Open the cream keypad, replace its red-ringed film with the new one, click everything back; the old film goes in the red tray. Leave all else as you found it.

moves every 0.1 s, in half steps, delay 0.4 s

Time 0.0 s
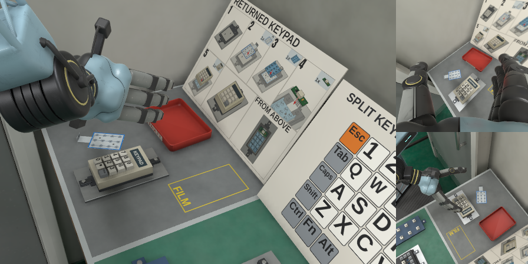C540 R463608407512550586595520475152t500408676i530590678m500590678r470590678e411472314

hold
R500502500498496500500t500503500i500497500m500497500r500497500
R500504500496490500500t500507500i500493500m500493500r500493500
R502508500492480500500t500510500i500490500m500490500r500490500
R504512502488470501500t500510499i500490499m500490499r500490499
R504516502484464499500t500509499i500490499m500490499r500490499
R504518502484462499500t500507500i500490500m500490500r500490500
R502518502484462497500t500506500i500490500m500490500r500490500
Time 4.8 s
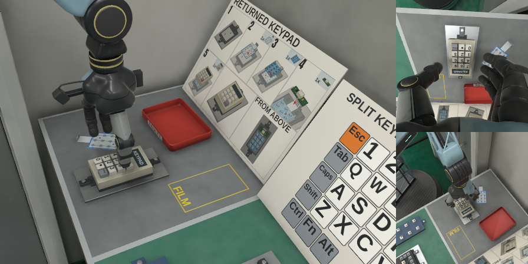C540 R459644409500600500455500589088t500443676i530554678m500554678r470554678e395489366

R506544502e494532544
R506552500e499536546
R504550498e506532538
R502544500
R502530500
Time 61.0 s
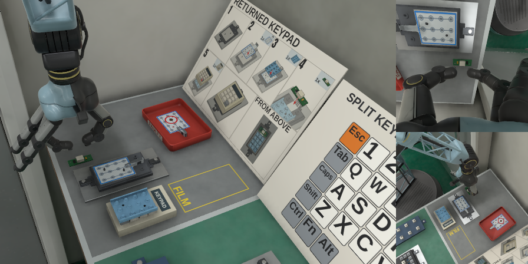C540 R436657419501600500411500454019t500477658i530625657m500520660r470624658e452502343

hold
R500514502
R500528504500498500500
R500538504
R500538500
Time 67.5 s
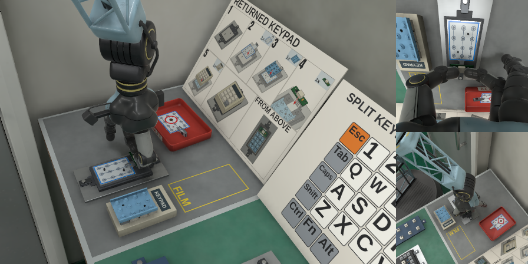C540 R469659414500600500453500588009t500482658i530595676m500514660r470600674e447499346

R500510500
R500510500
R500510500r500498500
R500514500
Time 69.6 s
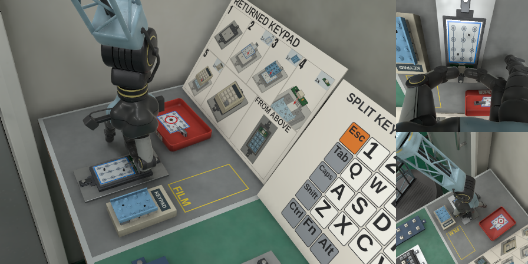C540 R469662414500600500453500588009t500482658i530601673m500514660r470600674e449501347

Rm500493497
hold
Ri500498501r500499501
hold
Rt500502499i500499500m500497498r500499500
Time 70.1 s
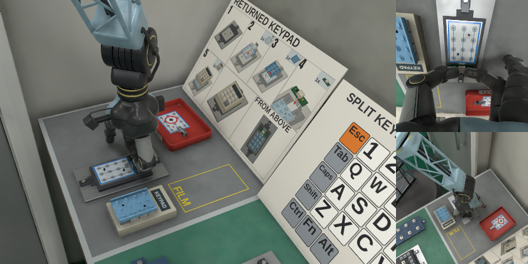C540 R469662414500600500453500588008t500482658i530597675m500514660r470597675e449501346

Rt500500499i500501500m500500499r500500499
Rt500499500m500501500r500501499
hold
Rt500498500m500502500
Rt500497500i500514492m500504500r500513493
Ri500517490r500517491
Ri500516490r500520487
Ri500515489r500516489
Ri500512491r500511491
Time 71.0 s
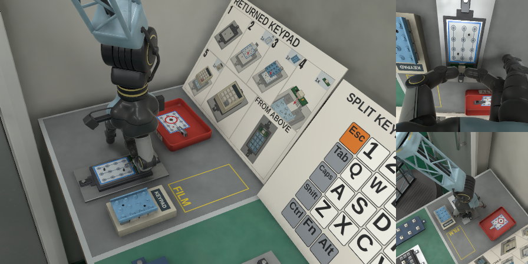C540 R469662414500600500453500588011t500481658i530597676m500516660r470597675e449501346

R500492500r500506495
R500480500i500504497
R500464500
R500452500i500501499r500501499
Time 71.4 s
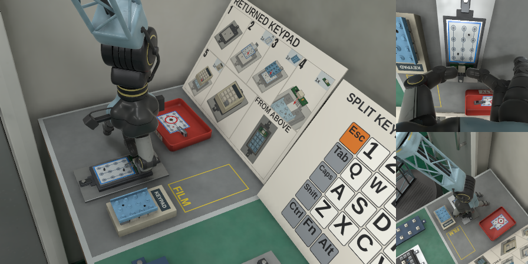C540 R469662414500600500453500588016t500479658i530618662m500518660r470620661e449501346

R500452500
R500464500
R500480498i500502498
hold
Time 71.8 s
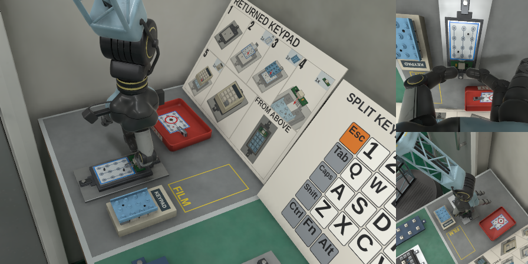C540 R469657414500600500453500588016t500479658i530625657m500518660r470624658e447499345

R500498500
hold
hold
hold
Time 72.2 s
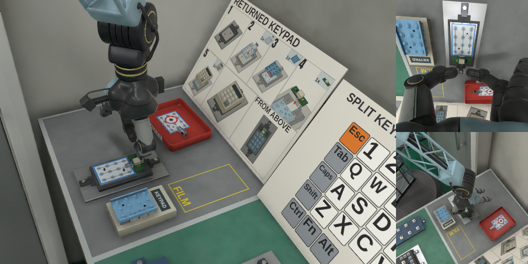C540 R469650414500600500453500588016t500479658i530623659m500518660r470624657e445495341

Rt500492508i500498502m500508507r500496504
Rt500473519i500487510m500530519r500485512
Rt500447520i500481513m500549519r500474517
Rt500441510i500475514m500555509r500474515
Rt500457501i500486507r500480510
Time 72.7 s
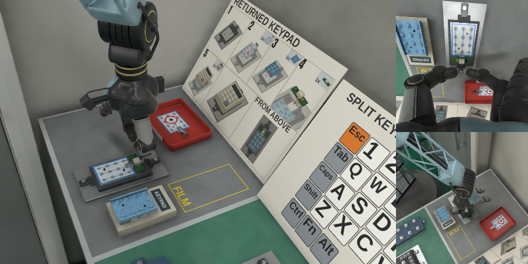C540 R469650414500600500453500588017t500479658i530623659m500519661r470624657e445495341

Rt500478497m500518498r500490505
Rt500489497i500495501m500511498
Ri500496501
Rt500498499i500495501m500500499r500498500
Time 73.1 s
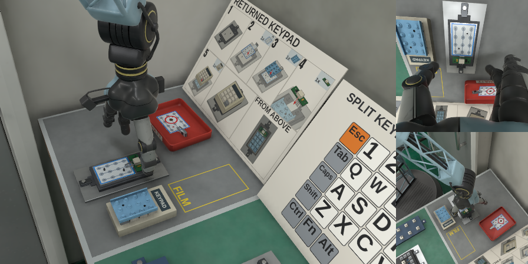C540 R469650414500600500453500588127t500424680i530597676m500575681r470598675e445495341

R500500498t500503499i500494500m500493499r500494500
R500500494t500507500i500492500m500491500r500492500
R501500490t500509500i500491500m500491500r500490500
R501500484t500510500i500490500m500490500r500490500
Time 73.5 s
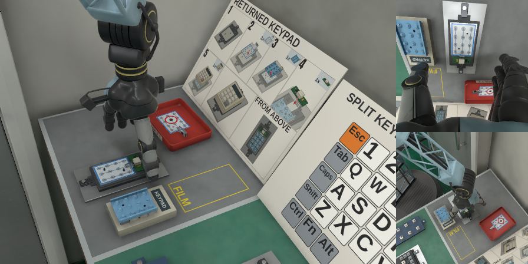C540 R469650414500600500453500588152t500409676i530591678m500590678r470591678e445495341

R501500480t500509500i500490500m500489500r500490500
R501500474t500507499i500490500m500489500r500490500
R502500468t500506499i500490500m500490500r500490500
R502500464t500506499i500489500m500489500r500489500
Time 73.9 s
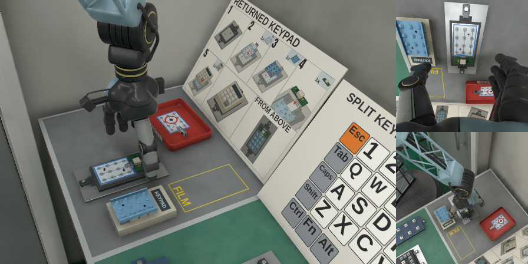C540 R470650413500600500453500588137t500417677i530580678m500578679r470579679e445495340

R502500462502502500500t500508500i500489500m500489500r500489500
R502498462t500509500i500489500m500489500r500489500
R504500460t500509500i500489500m500489500r500489500
R502500462t500510500i500489500m500489500r500489500
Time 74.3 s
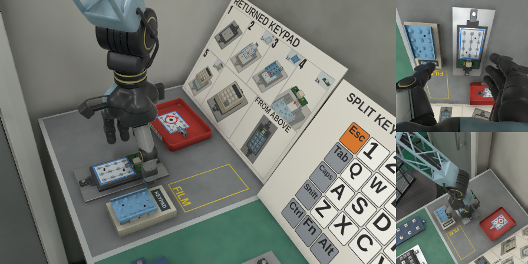C540 R470650407500600500453500588115t500426676i530567678m500564678r470567679e444493337

R502500462t500510500i500489500m500495500r500489500
R502498462t500510500i500495500m500495500r500495500
R502500462500500502500t500510500i500496500r500496500
R502500462t500510500
